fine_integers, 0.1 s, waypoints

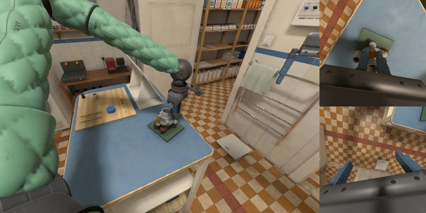R 598 -189 1214, 0 0 -100, 24 97 0, 110. L 613 177 985, 0 0 -100, -98 19 1, 20. Base. Head 26 36. Camera 142 38 1371, 73 35 -59, 44 -90 0
59819,-18870,121431,-3827,-31147,55,11000,61315,17663,98475,19936,-24266,-101,1970,0,0,0,4514,6206

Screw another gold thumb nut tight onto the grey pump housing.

59734,-18904,121480,-3760,-31161,51,11000,61234,17662,98210,19874,-24321,-102,988,-9,-30,0,4609,6212
